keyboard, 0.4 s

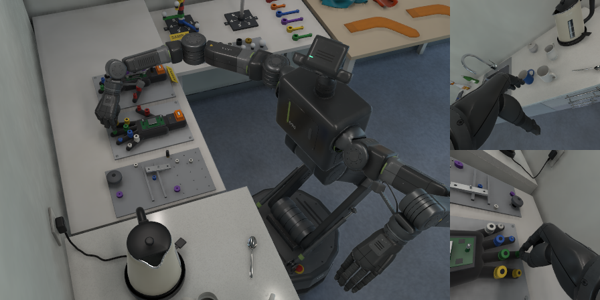R -373 1341 1157, -3 100 -6, -26 -7 -96, 0, tips 14 41 124, 18 50 125, 6 45 65, -10 41 58, -22 42 52. L 360 1052 480, 0 100 0, 83 0 55, 96, tips 15 12 123, 21 -106 124, 4 -106 125, -13 -107 122, -28 -104 102. Base. Camera 2250, 3 78 62, 100 -4 0

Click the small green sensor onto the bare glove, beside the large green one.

R> a1 r13 middle 0 0 -1 ring 0 1 -1 L> a2
